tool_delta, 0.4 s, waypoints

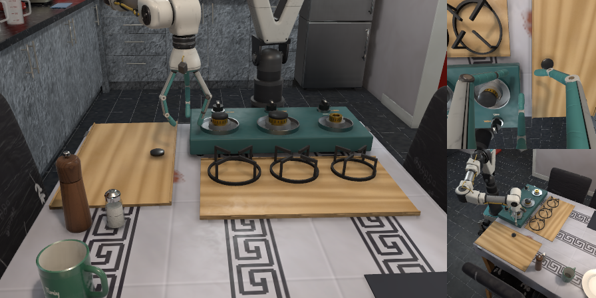R -100 439 1093, 0 100 1, -88 0 48, 67, tips 0 -40 199, 35 20 199, -35 20 200. Base. Camera 549, 0 44 90, 100 -1 0

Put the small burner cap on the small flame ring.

R560563554500501518501t500500500i500500500m500500500 B500500500
